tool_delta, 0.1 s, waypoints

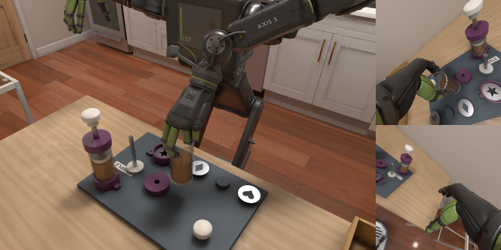R -278 292 872, 0 100 1, -54 1 -84, 96, tips 15 -12 123, 21 106 124, 4 106 125, -13 107 122, -28 104 102. L -15 444 511, -1 100 0, 57 0 82, 48, tips 15 -16 124, 24 -78 125, 6 -79 125, -10 -41 57, -21 -41 52. Base. Camera 615, 0 61 79, 100 0 0

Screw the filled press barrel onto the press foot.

R499501500499500500500 L563534500500500500486t503464490i498519496m500519495r499499499l500499499 B500500500
